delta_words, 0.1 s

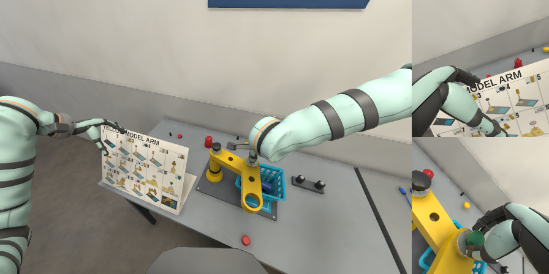R 157 370 285, 0 100 -1, 38 1 93, 26, tips 12 20 104, 20 57 105, 5 59 105. L -297 322 312, 42 91 -5, -11 0 -99, 81, tips 13 10 103, 18 -89 104, 3 -90 105. Base. Head 2 40. Camera 631, 0 70 72, 100 0 0

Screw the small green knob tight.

R near 1 ccw 21 open 6t500497500i500503500m500502500 L right 0i500500500 B500500500
